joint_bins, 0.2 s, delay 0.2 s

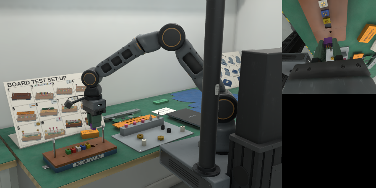R joints -55 30 93 0 57 -45, 345 400 926, 0 0 -100, 99 16 0, 21. Torso joints 452. Base. Camera -693 756 1322, 85 -47 -25, -48 -88 -1

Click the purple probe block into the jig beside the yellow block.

128 135 129 128 120 128 27 128 128 128 128
